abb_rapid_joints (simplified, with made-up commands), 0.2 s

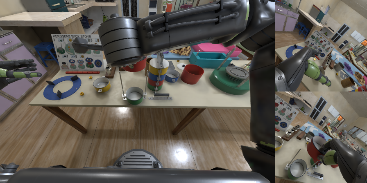R joints 122 11 -90 115 67 -101 108, 429 31 324, 34 -3 -94, 93 -11 34, 0, tips 15 43 124, 24 54 125, 7 54 126, -10 43 56, -22 42 51. L joints 1 46 57 139 71 -85 88, 370 379 347, 69 -65 -31, -68 -74 4, 96, tips 15 12 123, 21 -106 124, 4 -106 125, -13 -107 122, -28 -104 102. Torso joints 337. Base. Camera 98 4 542, 65 1 -76, 1 -100 0
T_ROB_R: MoveAbsJ [121.8,10.7,-90.1,114.9,67.0,-100.8,107.5], v10, fine, tool0;
T_ROB_R: g_MoveTo 0.0;
T_ROB_R: Set_thumb [14.8,42.8,123.9];
T_ROB_R: Set_index [24.0,53.6,125.3];
T_ROB_R: Set_middle [6.6,54.3,125.5];
T_ROB_R: Set_ring [-10.2,42.7,56.2];
T_ROB_R: Set_little [-21.8,41.5,51.3];
T_ROB_L: MoveAbsJ [0.9,46.2,57.5,139.3,71.5,-85.3,88.5], v10, fine, tool0;
T_ROB_L: g_MoveTo 96.0;
T_ROB_L: Set_thumb [15.0,12.0,123.1];
T_ROB_L: Set_index [21.1,-105.6,124.2];
T_ROB_L: Set_middle [3.9,-106.2,125.3];
T_ROB_L: Set_ring [-12.6,-106.9,121.5];
T_ROB_L: Set_little [-28.2,-104.4,102.2];
Set_torso [337.0];
Set_base [0.0,0.0,0.0];

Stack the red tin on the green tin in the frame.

T_ROB_R: MoveAbsJ [119.5,9.3,-92.2,116.4,64.2,-100.8,110.7], v150, fine, tool0;
T_ROB_R: Set_thumb [22.8,88.7,91.0];
T_ROB_R: Set_index [17.7,28.3,110.8];
T_ROB_R: Set_middle [3.5,28.3,107.5];
T_ROB_R: Set_ring [-10.6,42.2,55.8];
T_ROB_R: Set_little [-21.4,41.5,51.2];
